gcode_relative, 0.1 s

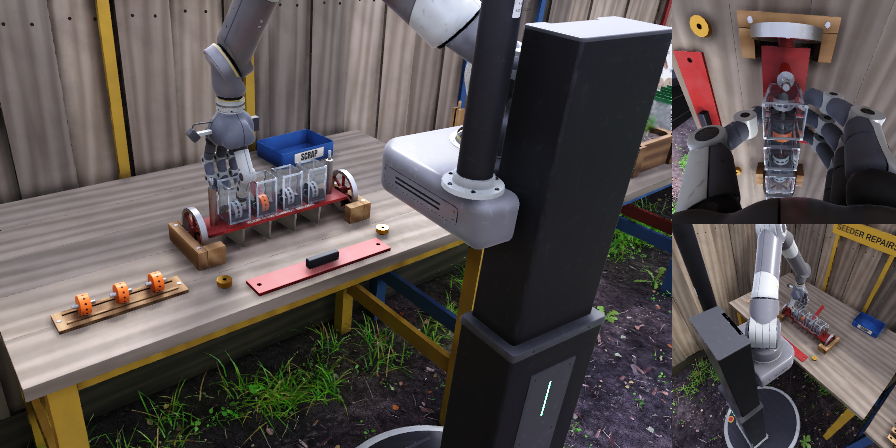R 531 285 140, 0 0 -100, 100 8 0, 48, tips 0 -36 175, 30 34 178, 0 35 178, -30 34 178. Base. Camera -634 756 719, 74 -48 -47, -52 -85 4

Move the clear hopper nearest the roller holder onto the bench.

G91 G1 X0.3 Y-0.3 Z8.4 A0.0 B0.0 C0.0 S32.8
